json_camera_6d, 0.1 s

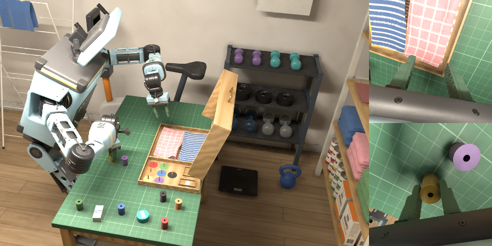R -362 166 1908, -5 81 59, 57 50 -65, 29. L -116 -45 2020, 21 82 53, -96 8 25, 50. Base. Camera 1280, 4 -82 -57
{"right": {"position": [-0.362, 0.166, 1.908], "rotation": [0.817, -0.307, 0.488, 0.575, 0.502, -0.646], "gripper": 0.029}, "left": {"position": [-0.116, -0.045, 2.020], "rotation": [-0.165, 0.564, -0.809, -0.965, 0.079, 0.252], "gripper": 0.050}, "base": [0.000, 0.000, 0.000]}

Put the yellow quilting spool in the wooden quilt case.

{"right": {"position": [-0.361, 0.152, 1.898], "rotation": [0.817, -0.307, 0.488, 0.575, 0.502, -0.647], "gripper": 0.027}, "left": {"position": [-0.116, -0.045, 2.020], "rotation": [-0.165, 0.564, -0.809, -0.964, 0.079, 0.252], "gripper": 0.050}, "base": [0.000, 0.000, 0.000]}
